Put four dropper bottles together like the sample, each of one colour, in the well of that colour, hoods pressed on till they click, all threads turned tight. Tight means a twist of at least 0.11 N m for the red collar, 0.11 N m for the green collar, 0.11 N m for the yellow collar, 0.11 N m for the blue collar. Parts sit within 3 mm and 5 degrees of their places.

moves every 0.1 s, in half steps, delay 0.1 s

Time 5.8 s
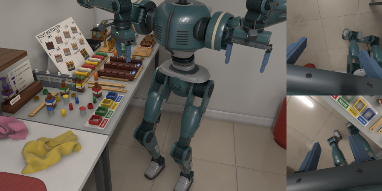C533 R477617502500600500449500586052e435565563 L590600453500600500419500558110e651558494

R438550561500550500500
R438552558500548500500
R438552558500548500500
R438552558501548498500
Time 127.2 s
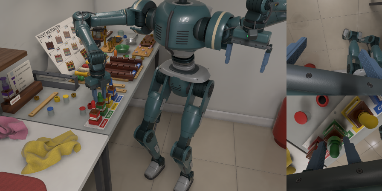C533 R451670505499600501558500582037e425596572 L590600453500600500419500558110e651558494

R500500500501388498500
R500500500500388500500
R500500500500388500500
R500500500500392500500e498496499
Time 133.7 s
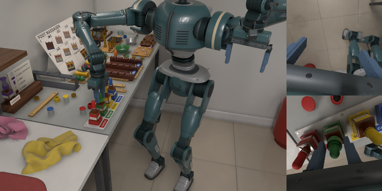C533 R451670505500600501521499598037e425595572 L590600453500600500419500558110e651558494

R500500500500396500500
R500500500500398500500e498496499
R500500500500432500500
R500500500500472500500
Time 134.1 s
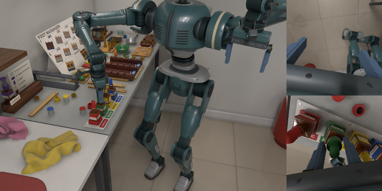C533 R451670505500600501450499587037e425595572 L590600453500600500419500558110e651558494

hold
R500500500500500500488
hold
hold
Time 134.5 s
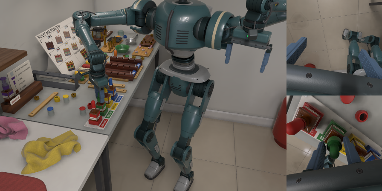C533 R451670505500600501445499584030e425595572 L590600453500600500419500558110e651558494

hold
R500500500500504500500
R500500500500538500495
R500500500500580500500
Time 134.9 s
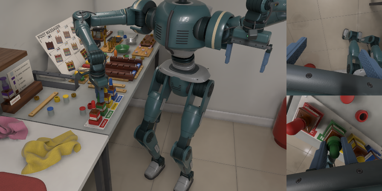C533 R451670505500600501449499586029e425595572 L590600453500600500419500558110e651558494

R498500499500602500500e499498502
R498500499500608500500
R500500500500608500500
R500500500499608502500
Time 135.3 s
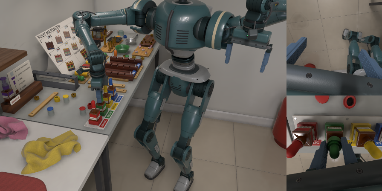C533 R451670505500600502521498598029e425596572 L590600453500600500419500558110e651558494

R500500500499610502500e499498502
R498500499499610502500
R498500499499608502500
R498500499499608502500
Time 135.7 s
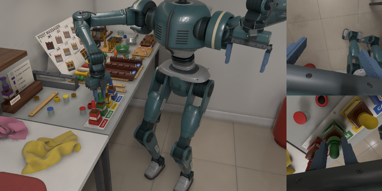C533 R451670505500600501585499552029e425596572 L590600453500600500419500558110e651558494

R500500500500610500500e498498499
R498500499500610500500
R498500499499608502500
R500500500499608502500
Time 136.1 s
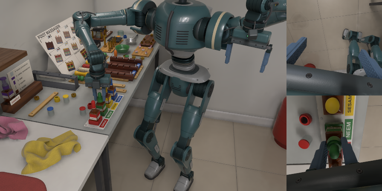C533 R451670505500600501597500474029e425596572 L590600453500600500419500558110e651558494

R500500500502610501500
R500500500502610501500e500494497
R500500500500610500500
R500500500499608502500
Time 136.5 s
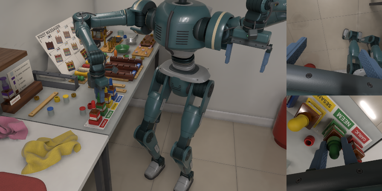C533 R451670505500600501548501412029e425596572 L590600453500600500419500558110e651558494

R500500500500608500500
R500500500500608500500
R498500499500592500500
R498500499500570500500
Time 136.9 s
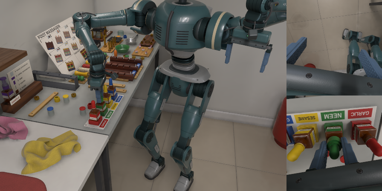C533 R451671505500600501471501404029e425597573 L590600453500600500419500558110e651558494

R498500499500542500500
hold
R500500500
hold
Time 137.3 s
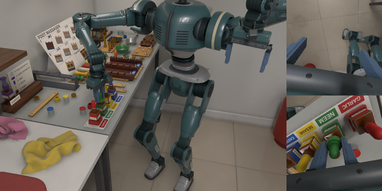C533 R451671505500600501448501414029e425598573 L590600453500600500419500558110e651558494

R500500500500502500500e501492496
R500500500500520500500
R500500500500540500500
R500500500500536500500
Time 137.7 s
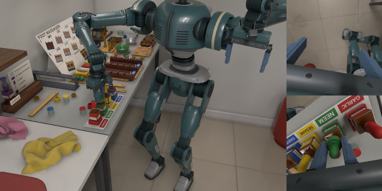C533 R451671505500600501440501420029e425597573 L590600453500600500419500558110e651558494

hold
hold
R500500500500502500514
hold
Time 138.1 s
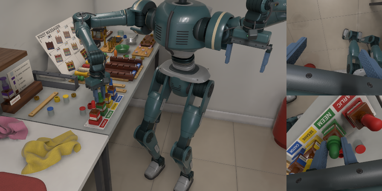C533 R451671505500600501432501427029e425597573 L590600453500600500419500558110e651558494

hold
hold
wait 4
R500500500500498500500
R500490500500488500500
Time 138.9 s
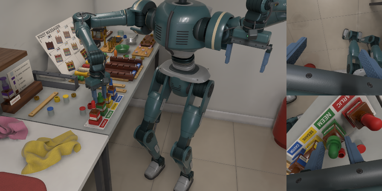C533 R451671505500600501431501427042e425597573 L590600453500600500419500558110e651558494

R498478499500476500500
R485470506500458500500
R468470515500440500500
R445480527500420500500
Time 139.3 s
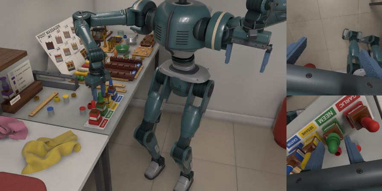C533 R449666506500600501451501413042e424595576 L590600453500600500419500558110e651558494

R427496536500404500500
R418508539500396500500e492498552
R415512539500394500500
R413512541500394500500
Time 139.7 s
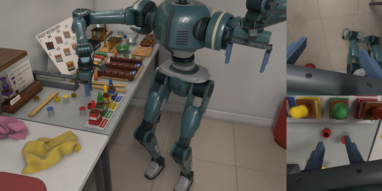C533 R433665513500600501519501402042e422595587 L590600453500600500419500558110e651558494

R415514542500392500500
R416514541500392500500
R418512539500392500500
R418512539500394500500
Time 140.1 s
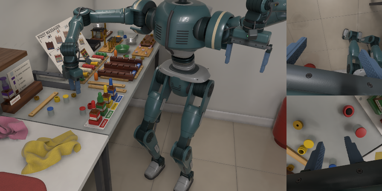C533 R414668522500600501583500444042e422596595 L590600453500600500419500558110e651558494

R419512540499396502500e499502520
R420516539499398502500e500498516
R422518537500398500500
R437530531500404500500
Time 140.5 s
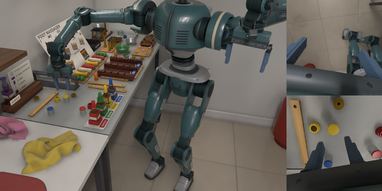C533 R397671530500600501598500517042e422597598 L590600453500600500419500558110e651558494

R455544521500416500500
R476544511502434501500
R492536504502452501500
R498522499499472502500
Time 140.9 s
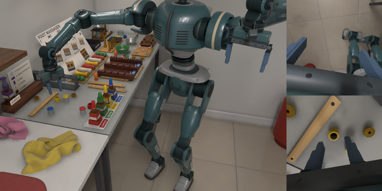C533 R389679534501600501574499567042e422601596 L590600453500600500419500558110e651558494

hold
R500500500500498500500
hold
hold
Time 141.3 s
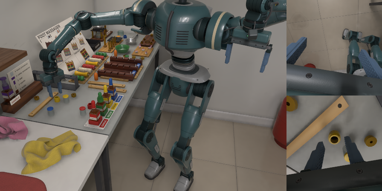C533 R389681534500600501568499573042e422602596 L590600453500600500419500558110e651558494

R500508500
R500522500
R502534501
R502538501
R500530500
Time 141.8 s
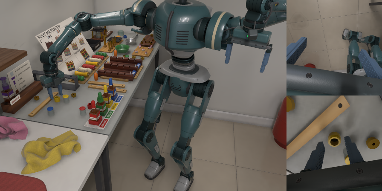C533 R389687535500600501568499573042e422604595 L590600453500600500419500558110e651558494

R500518500500500500482
R500508500
hold
hold
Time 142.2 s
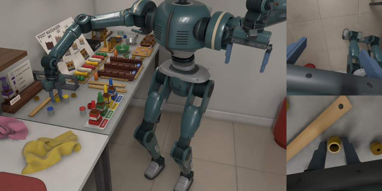C533 R389690534500600501568499573029e422605594 L590600453500600500419500558110e651558494

hold
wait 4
R500494500500498500500
R500482500500494500500
R498460499500480500500
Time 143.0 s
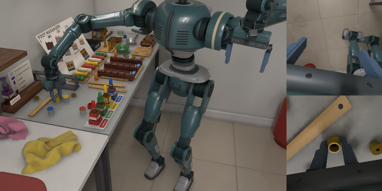C533 R389688535500600501567499575028e422605595 L590600453500600500419500558110e651558494

R498436499500462500500
R500416500500446500500
R500404500500436500500
R506406499500436500500
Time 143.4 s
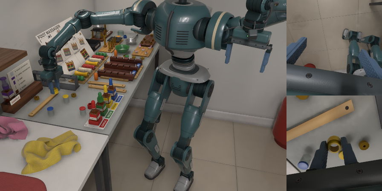C533 R389672534500600501535499594028e422599599 L590600453500600500419500558110e651558494

R515416497501440498500e502468514 Le502500501
R539436493501440498500e502474514
R567454487501438498500e502482514
R588472483500434500500e502492514
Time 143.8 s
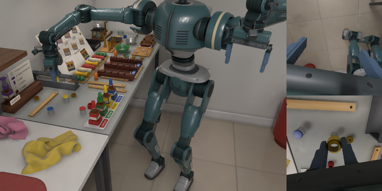C533 R397657533500600501490499599028e422593602 L590600453500600500419500558110e651558494

R597486481500432500500e501496508
R602496482501432498500e500498500
R603500480501432498500e499496494
R603502480501430498500e498496486
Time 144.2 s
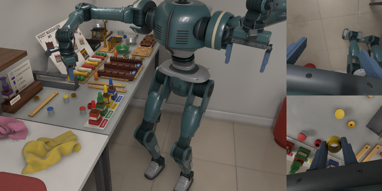C533 R418655529499600501442499581028e422592603 L590600453500600500419500558110e651558494

R602502479501430498500
R602502479500432497500
R602502482500432497500
R596502482500434500500
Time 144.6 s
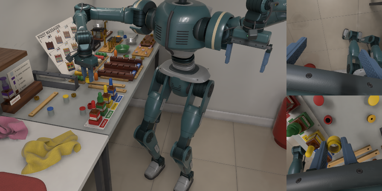C533 R441655525500600501409499541028e422592596 L590600453500600500419500558110e651558494

R585502484500442500500
R564504487501456498500
R542508493500470497500e502496476
R521508496498484499500
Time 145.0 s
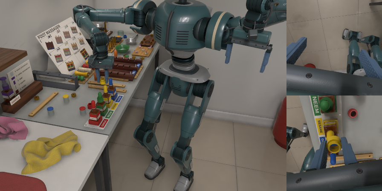C533 R455656522500600501400500508028e422592588 L590600453500600500419500558110e651558494

hold
hold
hold
hold
R497504500
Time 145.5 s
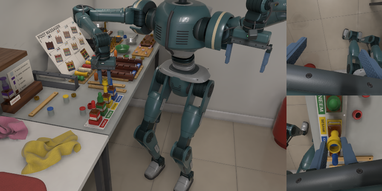C533 R456657522500600501400500505028e422592588 L590600453500600500419500558110e651558494

R497510500
R498520499
R500528500
R500532500
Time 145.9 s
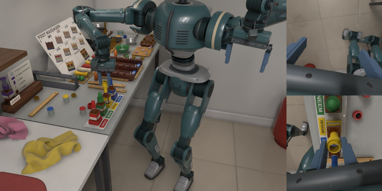C533 R455661522500600501400500505028e422594588 L590600453500600500419500558110e651558494

R500532500
R500530500
R500530500
R500524500
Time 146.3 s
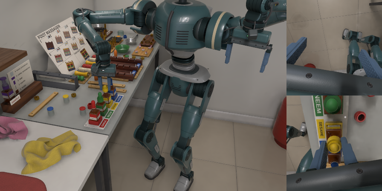C533 R455668522500600501400500505028e422597587 L590600453500600500419500558110e651558494

R500516500500506500500
R500512500500542500500
R500512500500582500500
R498508499500602500500e500504500
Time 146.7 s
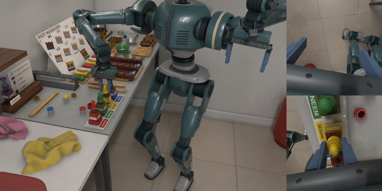C533 R455669522500600501406500535029e422598587 L590600453500600500419500558110e651558494

R500504500500606500500e501498496
R500504500500606500500
R500504500500606500500
R500504500498606499500
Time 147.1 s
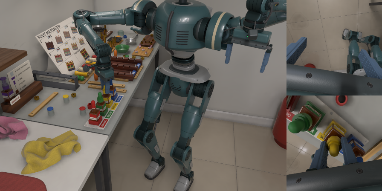C533 R455669522499600501458499591028e422598587 L590600453500600500419500558110e651558494

R498504499498606499500
R500504497498606499500
R500504497498606499500e501504498
R500504497498606499500
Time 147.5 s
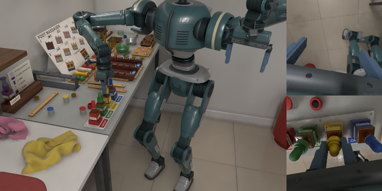C533 R456669522500600501534499594028e422600587 L590600453500600500419500558110e651558494

R500504497498606499500
R498504499498606499500
R498504499499606502500
R498504499499606502500e501502498
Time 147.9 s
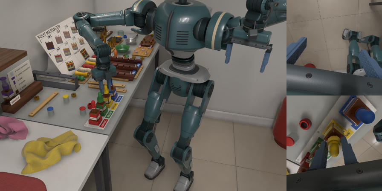C533 R456669522500600501590500543028e422601588 L590600453500600500419500558110e651558494

R498504499500606500500
R498504499498606499500
R498504499499606502500
R500504497499606502500
